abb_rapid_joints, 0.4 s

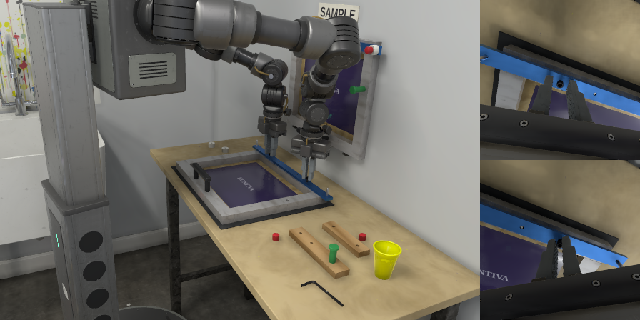R joints 84 24 -124 85 -53 -3 -51, 529 -232 55, 0 0 -100, 40 -92 0, 9. L joints 74 -12 -112 38 -67 4 142, 575 3 49, 0 0 -100, -5 -100 0, 22. Torso joints 875. Base. Camera -388 -1095 602, 56 74 -37, 81 -59 3
T_ROB_R: MoveAbsJ [83.8,23.6,-123.9,85.0,-53.0,-2.9,-51.5], vmax, fine, tool0;
T_ROB_R: g_MoveTo 9.0;
T_ROB_L: MoveAbsJ [74.0,-12.2,-111.7,38.4,-66.5,3.9,141.5], vmax, fine, tool0;
T_ROB_L: g_MoveTo 22.2;
Set_torso [874.5];
Set_base [0.0,0.0,0.0];

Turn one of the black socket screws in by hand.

T_ROB_R: MoveAbsJ [83.0,23.4,-124.1,84.1,-52.4,-3.1,-52.1], vmax, fine, tool0;
T_ROB_R: g_MoveTo 0.0;
T_ROB_L: MoveAbsJ [74.0,-12.3,-111.8,38.2,-66.5,4.0,141.4], vmax, fine, tool0;
T_ROB_L: g_MoveTo 0.2;
Set_base [-0.1,0.0,0.0];
